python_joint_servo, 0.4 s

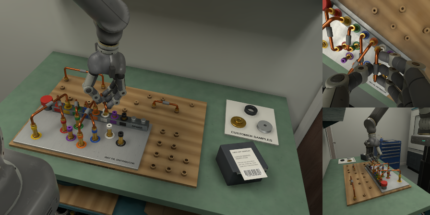R joints -29 43 -40 110 28 56 1, 556 -4 149, -6 8 -99, 61 -79 -10, 8, tips 0 -17 175, 30 12 178, 0 15 177, -30 12 178. Torso joints 927. Base. Camera -120 -318 758, 75 13 -65, 25 -96 9
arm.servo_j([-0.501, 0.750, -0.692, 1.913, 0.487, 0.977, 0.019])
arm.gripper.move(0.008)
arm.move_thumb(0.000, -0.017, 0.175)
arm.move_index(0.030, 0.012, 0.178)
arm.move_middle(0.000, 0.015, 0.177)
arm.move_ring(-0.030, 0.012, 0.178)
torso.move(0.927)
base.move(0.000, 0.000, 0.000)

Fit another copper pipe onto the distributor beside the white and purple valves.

arm.servo_j([-0.467, 0.783, -0.674, 1.938, 0.561, 0.927, 0.032])
arm.gripper.move(0.000)
arm.move_thumb(0.000, -0.009, 0.172)
arm.move_index(0.030, 0.009, 0.177)
arm.move_middle(0.000, 0.011, 0.176)
arm.move_ring(-0.030, 0.006, 0.176)
